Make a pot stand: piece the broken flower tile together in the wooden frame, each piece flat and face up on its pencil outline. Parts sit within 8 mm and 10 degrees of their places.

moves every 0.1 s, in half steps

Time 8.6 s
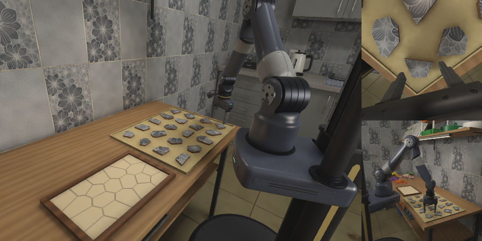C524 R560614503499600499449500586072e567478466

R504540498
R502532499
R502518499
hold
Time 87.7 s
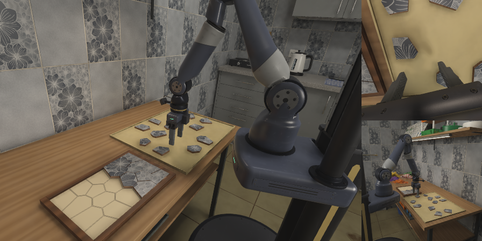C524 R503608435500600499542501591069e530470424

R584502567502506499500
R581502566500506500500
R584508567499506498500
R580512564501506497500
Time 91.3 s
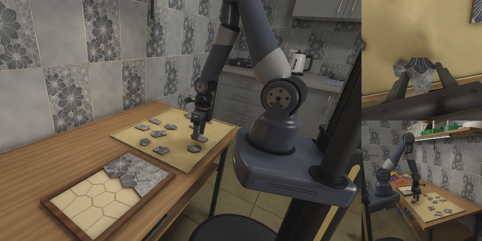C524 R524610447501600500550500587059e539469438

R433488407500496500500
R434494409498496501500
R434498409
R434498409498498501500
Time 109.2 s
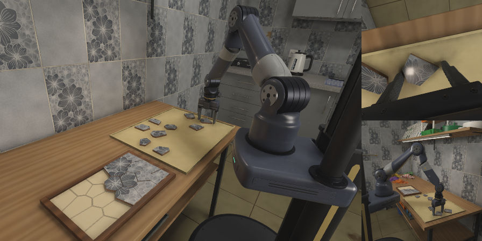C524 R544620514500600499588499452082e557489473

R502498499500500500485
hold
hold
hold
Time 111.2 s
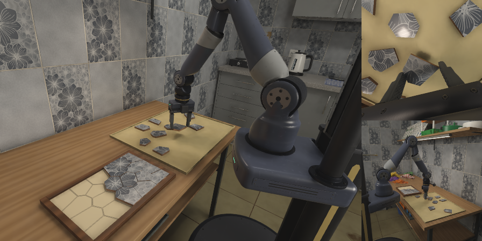C524 R503609464501600500593499537071e534474442

R436498419499464503500
R435500422499464503500
R435500422500464500500
R434498418500462500500
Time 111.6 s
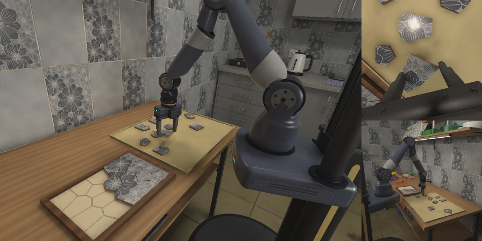C524 R489609447501600500579499561071e525475431

R437498421498464501500
R437498421498464501500
R436498419500464500500
R437498421500464500500
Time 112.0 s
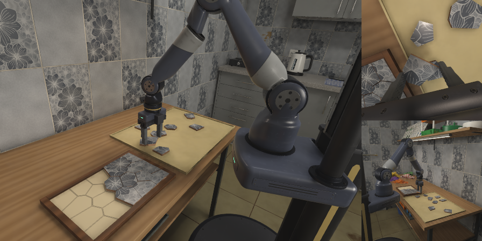C524 R475609429501600500559499581071e519478419

R437500421498464501500
R435500420498464501500
R438498423498464501500
R436498419500464500500
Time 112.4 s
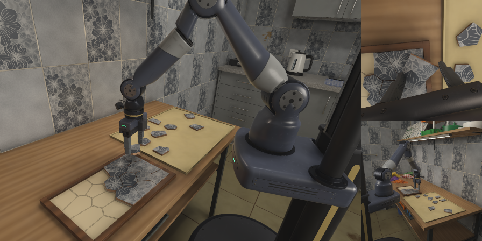C524 R460609412501600500535500594071e512482409

R436500419500464500500
R435502422499464503500
R439504425499464503500
R442508427500464500500
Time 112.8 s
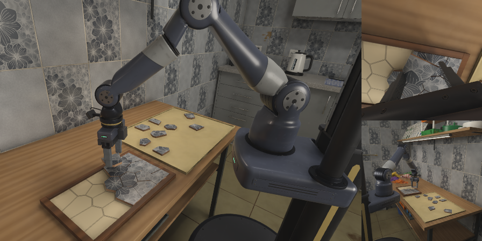C524 R446610395501600500508500600071e506490399

R448514436500464500500
R464520455498466501500
R479522472498470501500
R492514488498482501500
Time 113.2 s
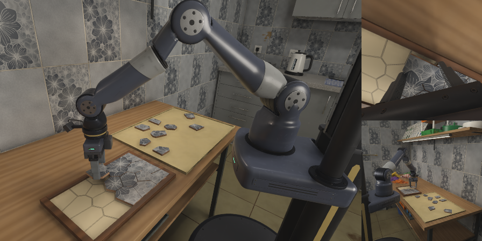C524 R439614386501600500486500599071e501498393

hold
R501496502
hold
R501498502
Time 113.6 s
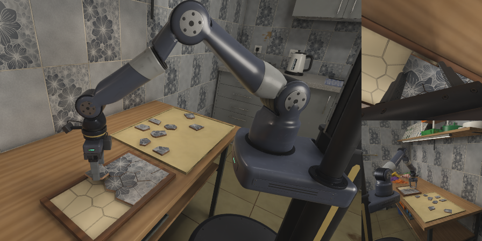C524 R439615386501600500483501599071e501499393

R504504505
R505508506
R504512505
R501512502
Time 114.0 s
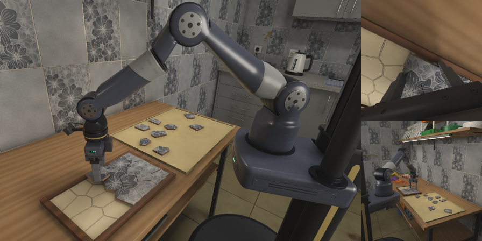C524 R439617386501600500483501599071e500500393

R501508502
R501504502
hold
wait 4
R503496503
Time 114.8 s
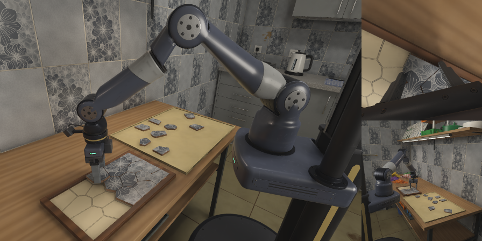C524 R439618386501600500483501599071e500501393

hold
hold
hold
R503498501500500500510
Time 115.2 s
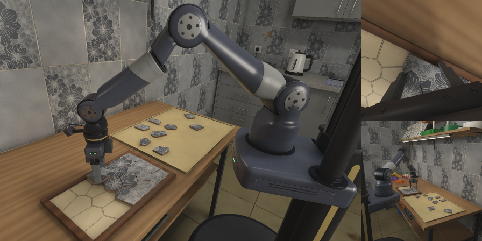C524 R439618387501600500483501599071e500501393

R503498501500500500507
hold
hold
R503492503500498500500
R504478509500492500500
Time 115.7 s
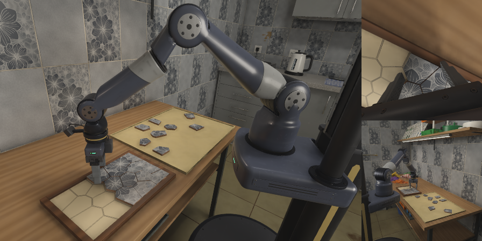C524 R439618387501600500483501598078e500500393

R507468525501488502500
R511464548501486502500
R517468571500486500493
R520474587499488498500
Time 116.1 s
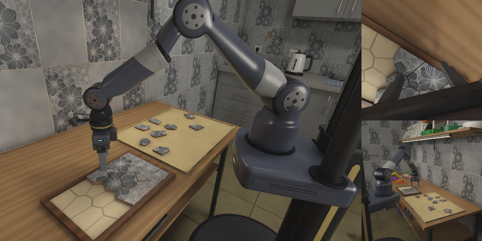C524 R441611396501600500473500596074e503494399

R523482597500488500500
R524488601500486500500
R523492604500486500500
R523496602500486500500
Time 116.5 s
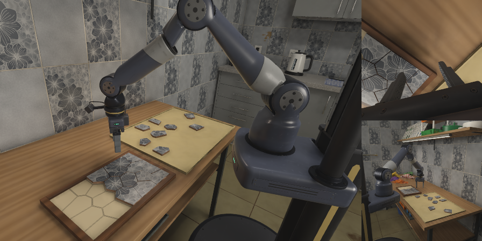C524 R446608418501600499464501593071e506490411

R524498599500486500500
R524498599500486500500
R523498602502486499500
R523498602502486499500
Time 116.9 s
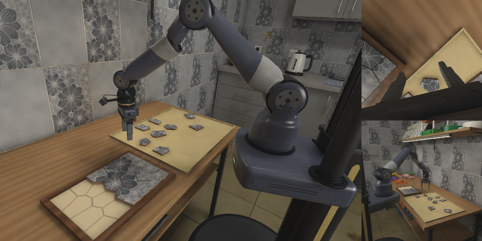C524 R451608440501600499454501589071e509490423

R524500599500486500500
R524502599500488500500
R524506601501488502500
R524510599503486501500
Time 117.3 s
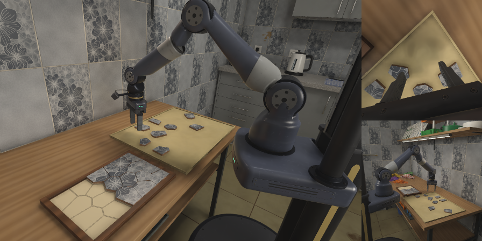C524 R455609462501600499445501583071e511493435

R520516592502486499500
R519526584500486500500
R517532565500488500500
R511534539500488500500
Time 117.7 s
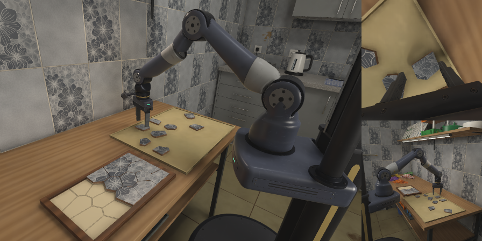C524 R459615480501600499437501577071e512500446

R505526515500490500500
R503510505503494501500
R500500500
R501498497500500500500
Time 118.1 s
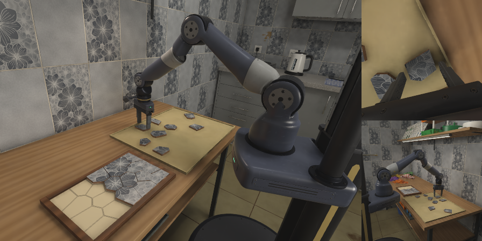C524 R460618482501600500433501574071e512502447

hold
hold
R502506499
R502512499
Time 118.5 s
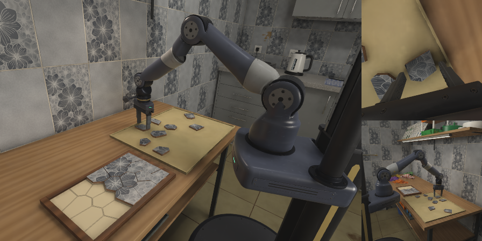C524 R460618482501600499433501574071e512503447

R502510499
hold
hold
R502498499500500500485
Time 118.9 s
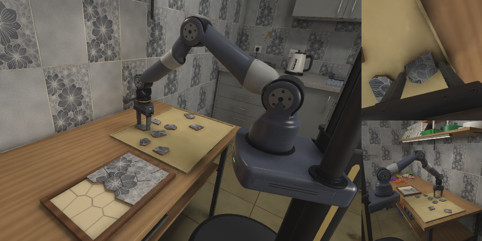C524 R460620482501600499433501574071e511504448

hold
hold
hold
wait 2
R502484495501506502494
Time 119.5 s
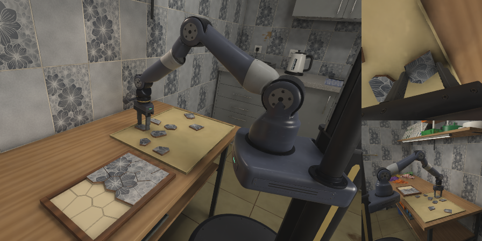C524 R460620482501600499433501574061e511504448

R501470488501512502500
R502462475500522500500
R502464462500532500500
R502470453500536500500
